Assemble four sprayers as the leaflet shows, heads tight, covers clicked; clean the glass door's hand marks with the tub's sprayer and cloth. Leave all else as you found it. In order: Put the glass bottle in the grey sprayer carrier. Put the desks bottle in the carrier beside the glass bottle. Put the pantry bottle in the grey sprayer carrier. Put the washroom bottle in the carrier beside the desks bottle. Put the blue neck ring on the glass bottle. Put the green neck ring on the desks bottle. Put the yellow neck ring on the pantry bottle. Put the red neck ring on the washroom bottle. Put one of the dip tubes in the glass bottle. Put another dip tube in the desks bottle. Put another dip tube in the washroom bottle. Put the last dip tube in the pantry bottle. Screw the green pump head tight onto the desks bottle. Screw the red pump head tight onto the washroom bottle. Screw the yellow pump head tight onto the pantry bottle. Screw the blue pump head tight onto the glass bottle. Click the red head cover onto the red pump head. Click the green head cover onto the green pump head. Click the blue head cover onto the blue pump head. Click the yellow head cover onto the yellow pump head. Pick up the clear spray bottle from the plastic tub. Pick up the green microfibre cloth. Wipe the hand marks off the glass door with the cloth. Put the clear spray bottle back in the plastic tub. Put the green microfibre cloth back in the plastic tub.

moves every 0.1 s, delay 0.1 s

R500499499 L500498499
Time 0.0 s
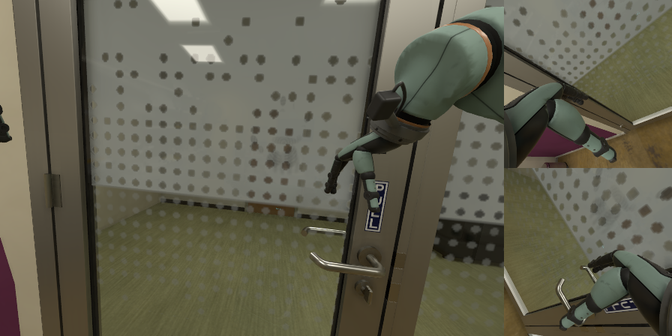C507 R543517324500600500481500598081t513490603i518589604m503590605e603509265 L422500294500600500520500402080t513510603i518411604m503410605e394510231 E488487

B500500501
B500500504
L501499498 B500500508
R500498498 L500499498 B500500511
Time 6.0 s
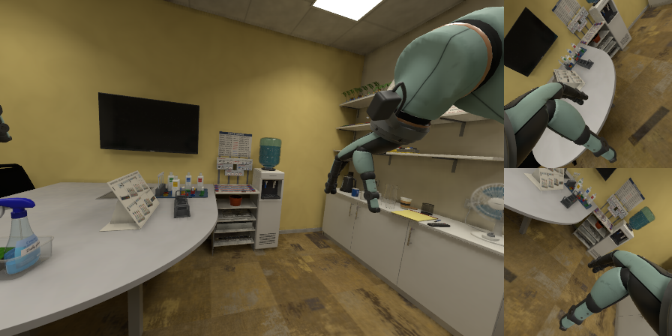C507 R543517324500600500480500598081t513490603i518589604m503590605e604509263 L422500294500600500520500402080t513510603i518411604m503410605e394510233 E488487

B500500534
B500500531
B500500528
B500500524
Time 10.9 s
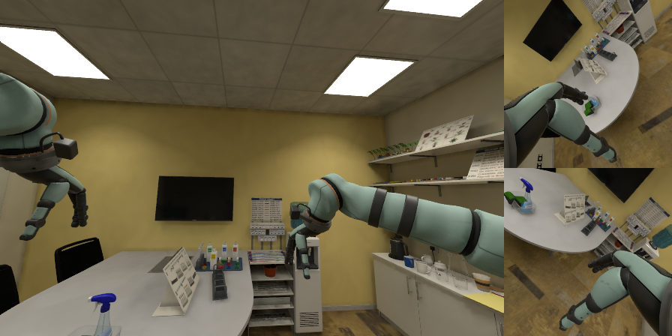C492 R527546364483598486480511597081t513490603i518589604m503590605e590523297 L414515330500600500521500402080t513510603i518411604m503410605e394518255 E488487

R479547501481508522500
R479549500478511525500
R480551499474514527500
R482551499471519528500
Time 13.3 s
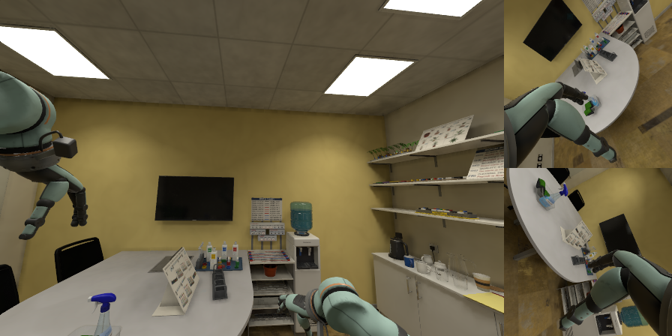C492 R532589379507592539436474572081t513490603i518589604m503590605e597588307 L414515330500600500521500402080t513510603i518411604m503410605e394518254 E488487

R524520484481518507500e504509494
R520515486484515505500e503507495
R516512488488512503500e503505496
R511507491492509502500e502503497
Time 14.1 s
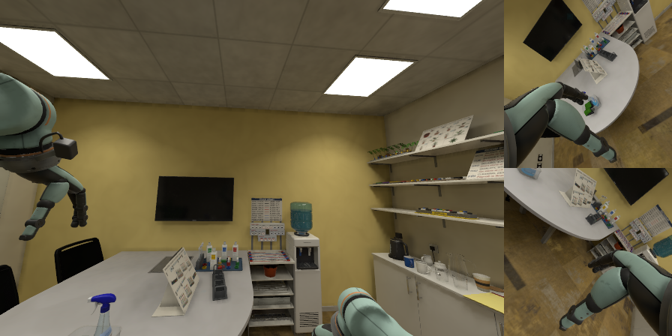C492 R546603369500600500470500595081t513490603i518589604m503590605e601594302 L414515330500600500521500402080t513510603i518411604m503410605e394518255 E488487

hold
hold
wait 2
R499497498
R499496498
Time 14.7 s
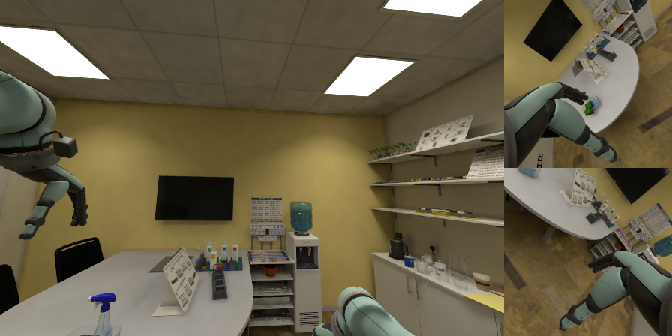C492 R546603368500600500471500596081t513490603i518589604m503590605e602594302 L414515330500600500521500402080t513510603i518411604m503410605e394518255 E488487

hold
hold
hold
L500500499500501500500
L502506501499504501500
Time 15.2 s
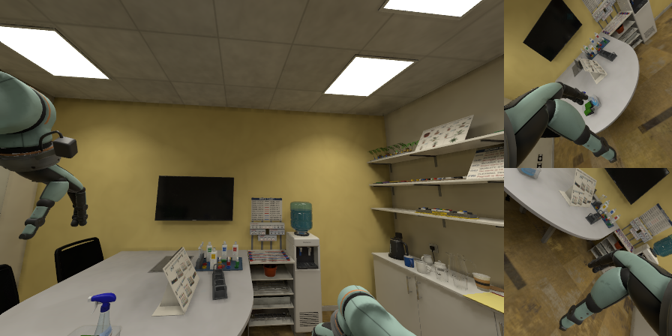C492 R546602368500600500470500596081t513490603i518589604m503590605e602594302 L414515330500600500521500402080t513510603i518411604m503410605e394518254 E488487

L504514505497510502500
L505522508497516502500
L506530510496520502500
L507538512496525503500
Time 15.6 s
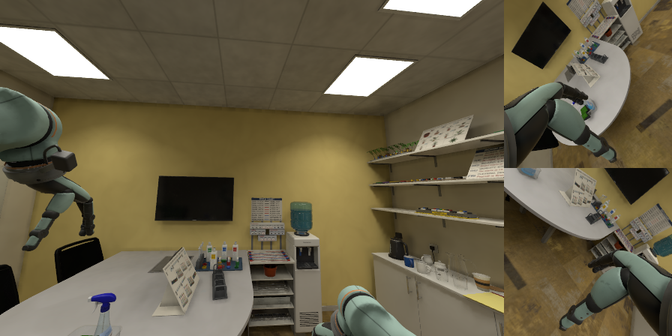C492 R546602368500600500471500596081t513490603i518589604m503590605e601594302 L415522332497600497506497400080t513510603i518411604m503410605e392521257 E488487

L509545512498530503500
L509549511500534502500
L509553509502536501500e485535508
L510556507505538500500e485538506
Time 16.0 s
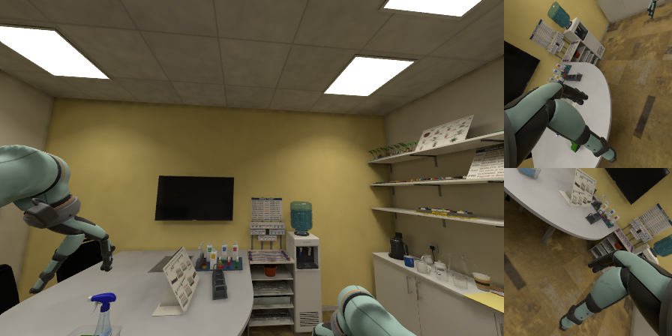C492 R546602368500600500470500596081t513490603i518589604m503590605e602594302 L419541338490599496462493408080t513510603i518411604m503410605e387534262 E488487

L510556505509538499500e484543502
L509555503513537498500
L507552500518535497500
L506549497522532497500e485548488
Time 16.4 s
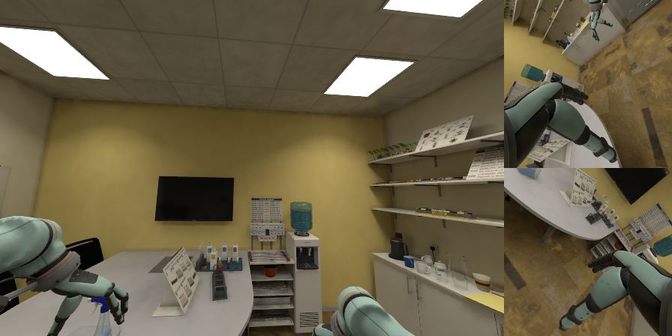C492 R546603368500600500470500596081t513490603i518589604m503590605e602594302 L423567342493599515418503443080t513510603i518411604m503410605e379552263 E488487

L504544495524528498500e487544484
L502539494526524499500e489542481
L500533493528520499500e490539476
L498527492528515501500e492535474
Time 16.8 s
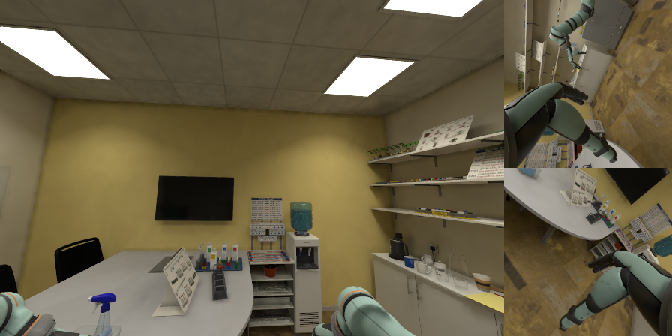C492 R546602368500600500470500596081t513490603i518589604m503590605e602594302 L426587342509586549402517488080t513510603i518411604m503410605e373572255 E488487

L496522491528511503500e494531474
L494517491526507503500e495526473
L493514491523504504500e497521476
L493511491520503505500e498517478
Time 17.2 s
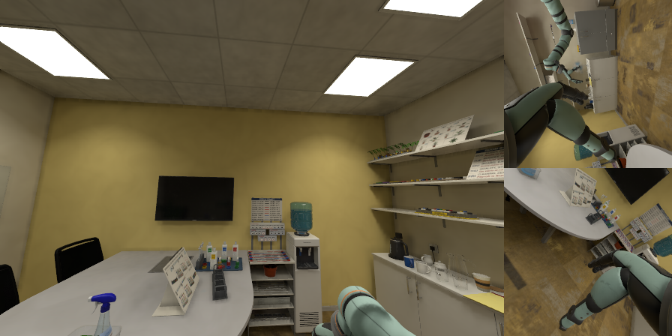C492 R546602368500600500470500596081t513490603i518589604m503590605e602594302 L424597339519560578402514513080t513510603i518411604m503410605e370585242 E488487

L493507491517501505500e499513482
L494504493513500505500e499510484
L496502495509500504500e500507491
L498501497505500502500e500504495
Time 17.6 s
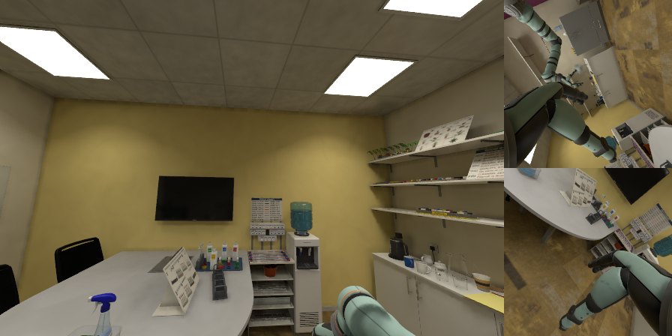C492 R546602368500600500470500596081t513490603i518589604m503590605e602594303 L421600337517540590401504517080t513510603i518411604m503410605e369591233 E488487

L500500498
L501498499501500500500
hold
hold
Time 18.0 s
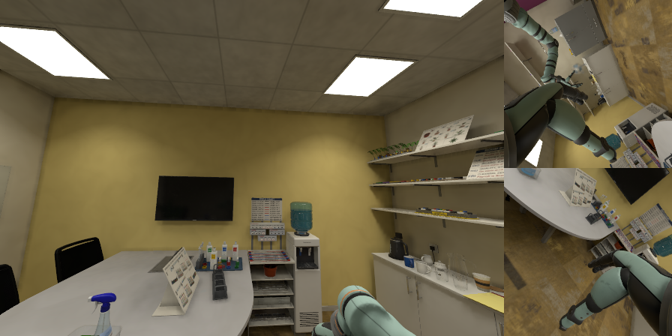C492 R546602368500600500471500596081t513490603i518589604m503590605e602594302 L420601336516534593401500517080t513510603i518411604m503410605e369592232 E488487

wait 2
L500498498
L501498497
L501498498
hold
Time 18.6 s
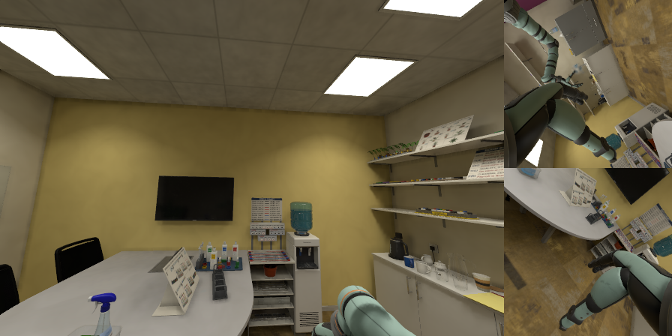C492 R546602368500600500471500596081t513490603i518589604m503590605e602594303 L420600335516534593401500517080t513510603i518411604m503410605e369592231 E488487

hold
E500501
E497514
E493539
E487572
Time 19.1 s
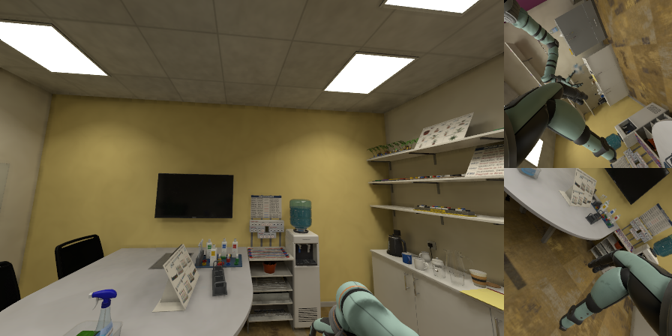C494 R545602368500600500470500595081t513490603i518589604m503590605e601593303 L420600335515534593401500516080t513510603i518411604m503410605e369591230 E488489

E482603
E477627
E475640
E474641
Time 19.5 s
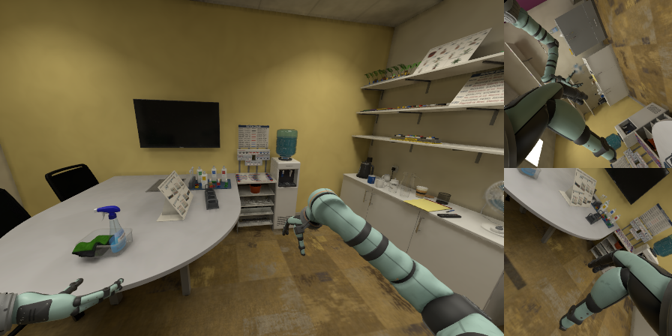C520 R534592370500600500462500593081t513490603i518589604m503590605e595584310 L411590327508534594400500508080t513510603i518411604m503410605e369582218 E483515

E476630
E481608
E487576
hold
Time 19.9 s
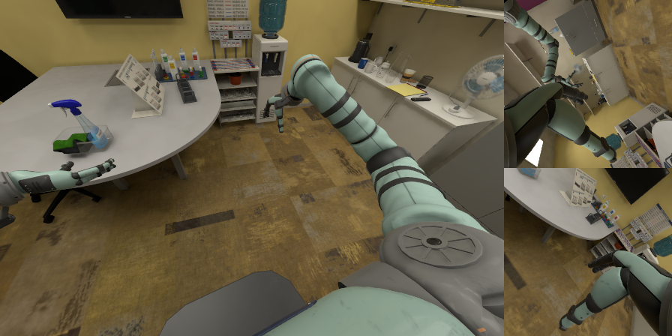C552 R519582377500600500453500588081t513490603i518589604m503590605e586573323 L402580322498534594400500498080t513510603i518411604m503410605e371571210 E477547

hold
hold
hold
hold
hold
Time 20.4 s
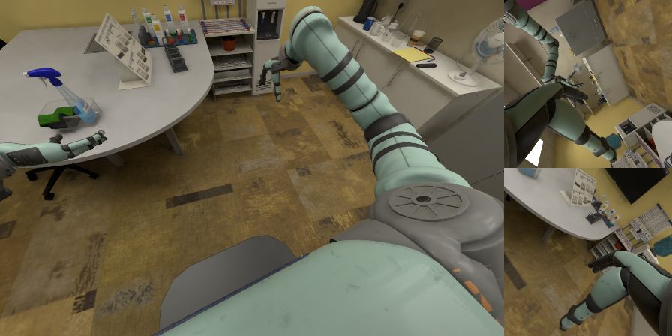C557 R517580379500600500452500588081t513490603i518589604m503590605e584572326 L400578321497534594400500496080t513510603i518411604m503410605e371570209 E476553

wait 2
B503497502
B506493504
B509489506
B513484508
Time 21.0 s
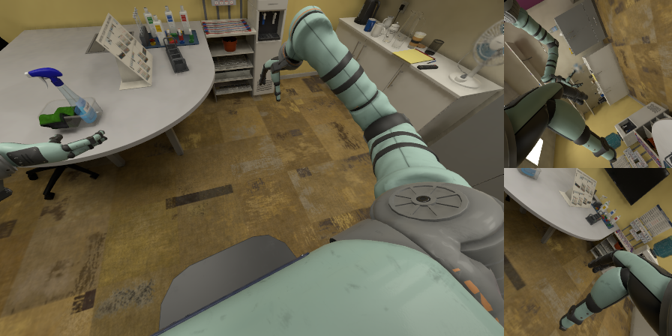C557 R517580380500600500452500588081t513490603i518589604m503590605e585572326 L400578322497534594400500496080t513510603i518411604m503410605e371570210 E476553

B516480510
B519477512
B523473514
B526470515
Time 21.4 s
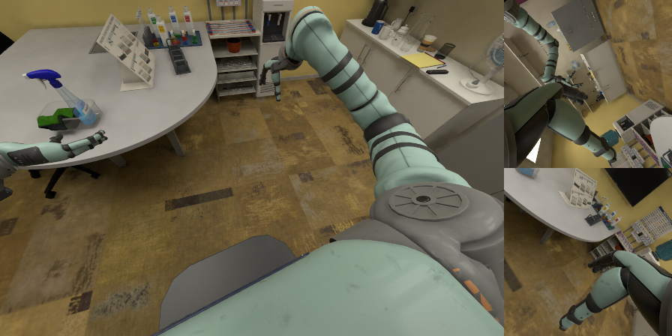C557 R517580379500600500452500588081t513490603i518589604m503590605e584572324 L400578322497534594400500496080t513510603i518411604m503410605e370570209 E476553

B528467517
B531463519
B534460521
B537457522
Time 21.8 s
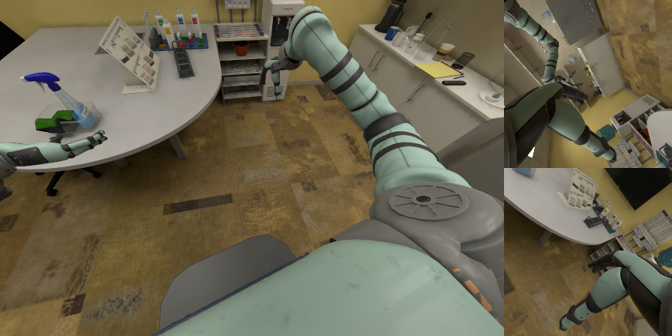C557 R517580379500600500452500588081t513490603i518589604m503590605e584572324 L400578322497534594400500496080t513510603i518411604m503410605e370570208 E476553

B539455523
B540453524
B542451526
B544449527
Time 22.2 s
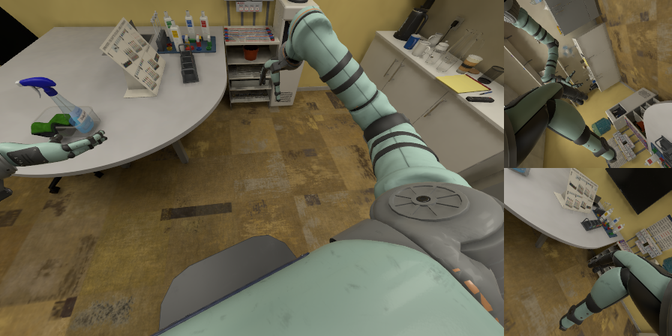C557 R517580379500600500452500588081t513490603i518589604m503590605e583572322 L400578322497534594400500496080t513510603i518411604m503410605e369570207 E476553

B545448527
B546447527
B547446528
B547446529
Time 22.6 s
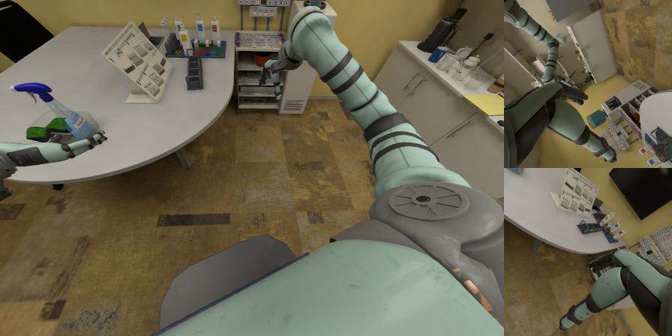C557 R517580379500600500452500588081t513490603i518589604m503590605e583572322 L400578322497534594400500496080t513510603i518411604m503410605e369570207 E476553

B547445528
B547445528
B547446528
B546447528
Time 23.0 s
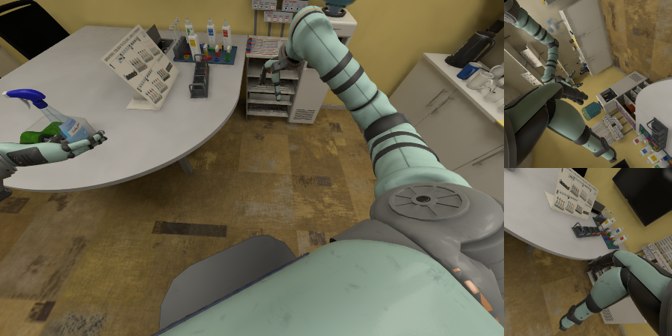C557 R516580379500600500452500588081t513490603i518589604m503590605e583572322 L400578322497534594400500496080t513510603i518411604m503410605e369570207 E476553

B545448528
B544449527
B543450526
B541453524
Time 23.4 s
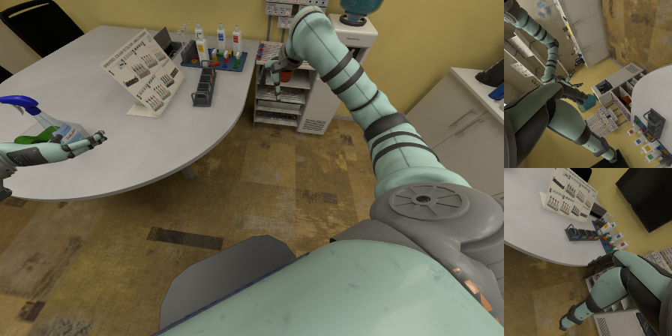C557 R517580379500600500452500588081t513490603i518589604m503590605e583572322 L400578321497534594400500496080t513510603i518411604m503410605e369570207 E476553

B539455523
B536457522
B534459521
B532462520
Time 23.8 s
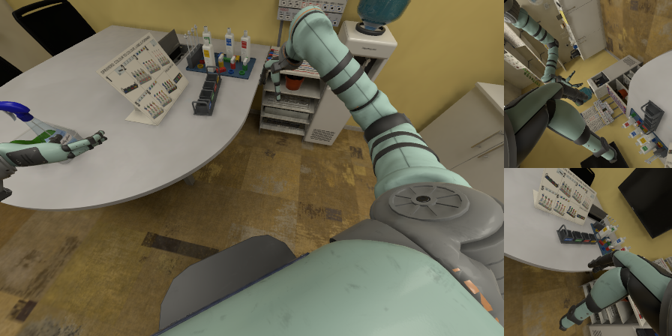C557 R517580379500600500452500588081t513490603i518589604m503590605e584571322 L400578321497534594400500496080t513510603i518411604m503410605e369570207 E476553

B530465518
B526469516
B523473514
B520476512
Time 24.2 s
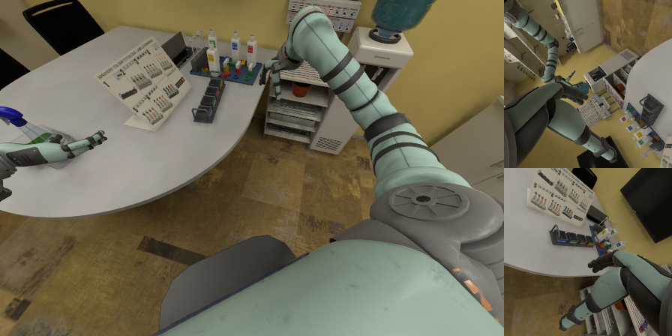C557 R517580379500600499452500588081t513490603i518589604m503590605e584571323 L400578321497534594400500496080t513510603i518411604m503410605e369570207 E476553

B517480510
B514484509
B510488507
B507492504
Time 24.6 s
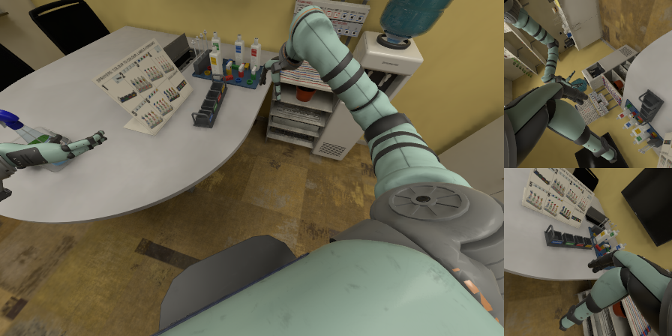C557 R517580379500600500452500588081t513490603i518589604m503590605e584571324 L400578321497534594400500496080t513510603i518411604m503410605e370570208 E476553

B503496502
B501497501
B500495503
B501491506
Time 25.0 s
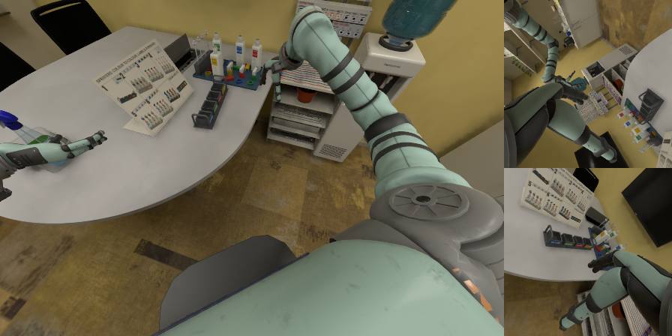C557 R517580379500600500452500588081t513490603i518589604m503590605e585572326 L400578321497534594400500496080t513510603i518411604m503410605e371570209 E476553

B502487509
B502482513
B503477516
B504472519
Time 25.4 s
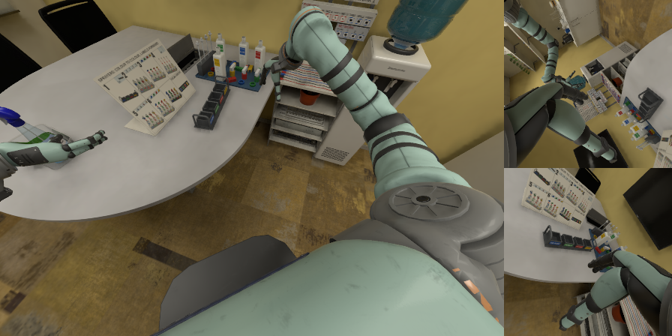C557 R517580379500600500452500588081t513490603i518589604m503590605e584572325 L400578322497534594400500497080t513510603i518411604m503410605e370570210 E476553

B504468522
L502498499 B504464524
B505460527
B506456530
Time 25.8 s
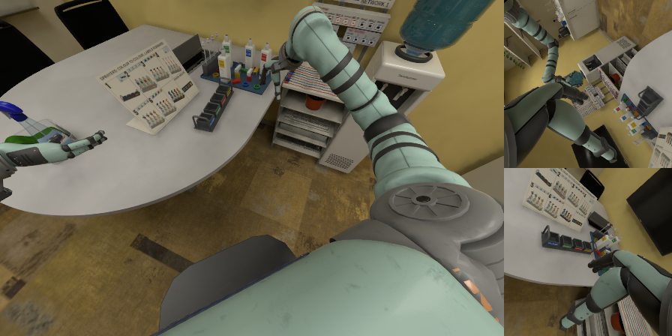C557 R517580379500600500452500588081t513490603i518589604m503590605e584572325 L400578322497534594400500497080t513510603i518411604m503410605e369570210 E476553

B507453532
B507450534
B508446537
B509442539
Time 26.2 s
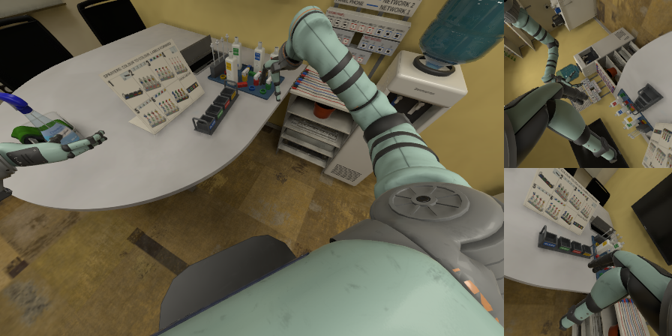C557 R517580379500600500452500588081t513490603i518589604m503590605e583572324 L400578322497534594400500496080t513510603i518411604m503410605e368570210 E476553

B509440540
B509438542
B509436544
B510433546
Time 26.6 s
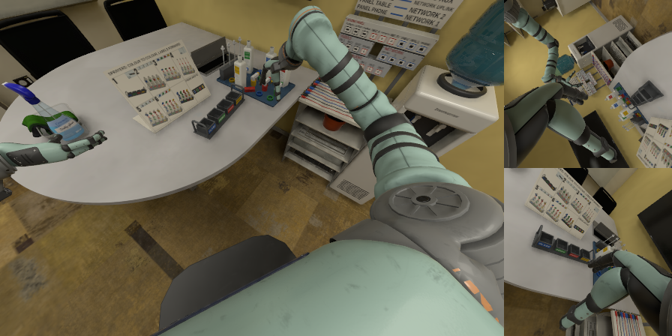C557 R517580379500600500452500588081t513490603i518589604m503590605e583572323 L400578322497534594400500496080t513510603i518411604m503410605e367570210 E476553

B511432546
B511431547
B511429548
B511428549
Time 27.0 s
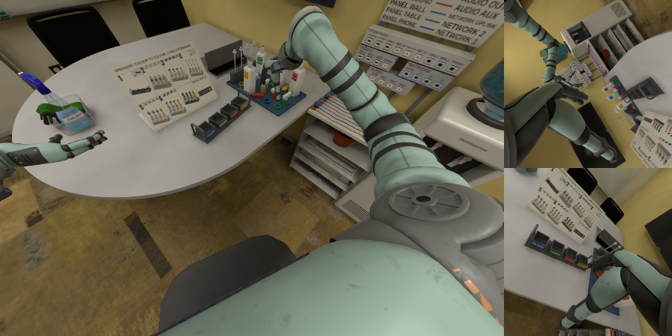C557 R516580379500600500452500588081t513490603i518589604m503590605e584572327 L400578322497534594400500496080t513510603i518411604m503410605e371570210 E476553

B511428549
B511428549
B511428549
B512429549
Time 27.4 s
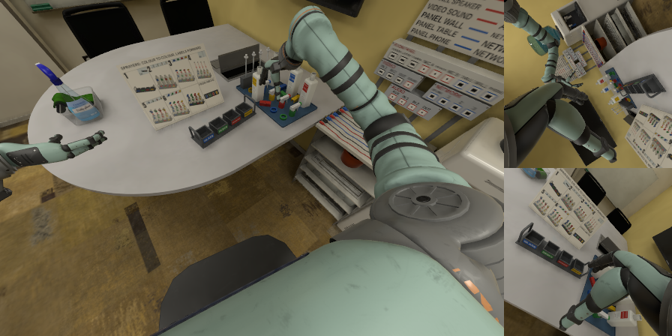C557 R516580379500600500452500588081t513490603i518589604m503590605e584572327 L400578322497534594400500496080t513510603i518411604m503410605e371570209 E476553

B512429549
B511430548
B510432546
B510433545
